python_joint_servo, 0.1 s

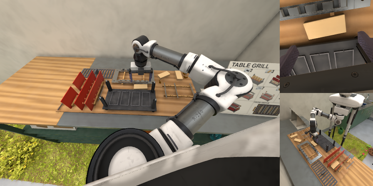R joints 77 102 -84 113 -76 91 -129, 661 -148 103, -1 -1 -100, -24 -97 1, 110. Torso joints 612. Base. Head -16 53. Camera 242 -21 536, 58 -17 -80, -28 -96 0
arm.servo_j([1.342, 1.785, -1.463, 1.969, -1.333, 1.596, -2.253])
arm.gripper.move(0.110)
torso.move(0.612)
base.move(0.000, 0.000, 0.000)
head.move(-0.280, 0.921)

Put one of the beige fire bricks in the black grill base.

arm.servo_j([1.331, 1.765, -1.495, 1.960, -1.369, 1.571, -2.248])
head.move(-0.278, 0.920)
